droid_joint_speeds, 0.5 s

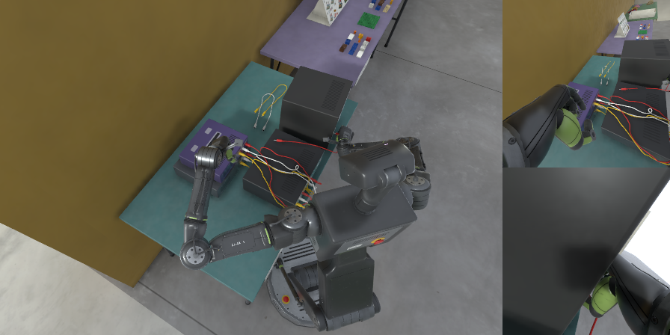R joints 62 38 -105 81 -3 -71 134, 603 -297 34, 49 -12 -86, 65 -61 45, 0, tips 17 35 106, 19 56 108, 6 45 63, -10 43 56, -22 42 51. L joints 77 95 -49 119 107 -70 35, 381 336 419, -1 -42 -91, -100 1 0, 11, tips 18 -29 106, 17 -65 108, 6 -43 74, -10 -40 66, -21 -39 60. Torso joints 454. Base. Camera -252 436 1391, 49 -13 -86, -26 -96 0

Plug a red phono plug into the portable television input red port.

[-0.01, -0.04, 0.02, -0.04, 0.01, -0.04, 0.02, 1.00, 0.000, 0.000, 0.000, 0.000, 0.000, 0.000, 0.000, 0.000, 0.000, 0.000, 0.000, 0.000, 0.000, 0.000, 0.000, 0.00, 0.00, 0.00, 0.00, 0.00, 0.00, 0.00, 0.89, 0.000, 0.000, 0.000, 0.000, 0.000, 0.000, 0.000, 0.000, 0.000, 0.000, 0.000, 0.000, 0.000, 0.000, 0.000, 0.000, 0.000, 0.000, 0.000]
